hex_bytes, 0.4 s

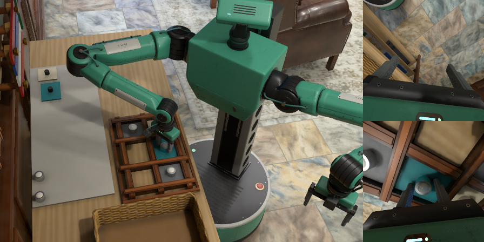R -4 1372 1116, -1 100 0, -77 -1 64, 46. L 489 1135 688, 0 100 0, 83 0 -56, 110. Base. Camera 2195, 4 74 67, 100 -5 0

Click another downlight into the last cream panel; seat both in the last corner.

8E18956247F97F371A949800800800800800800000800800800
